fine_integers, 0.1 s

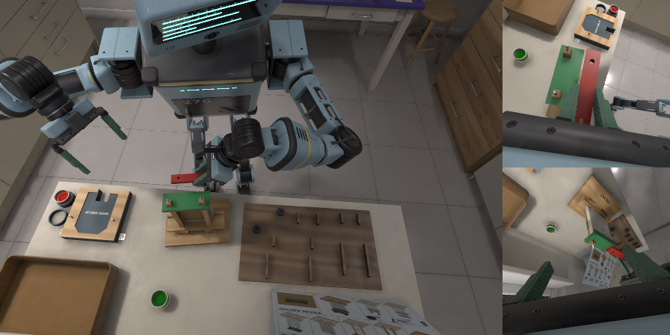R 397 -255 387, 34 44 -83, -80 60 -1, 110. L 433 -33 295, -1 -63 -78, -100 1 0, 23. Base. Camera 814 66 973, -51 5 -86, 8 100 1
39686,-25493,38688,-11648,23127,3403,11000,43332,-3335,29548,18171,-18324,6463,2273,0,0,0

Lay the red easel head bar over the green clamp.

39670,-25542,38670,-11640,23125,3423,11000,43911,-3667,29500,18165,-18323,6462,1299,5,14,-1
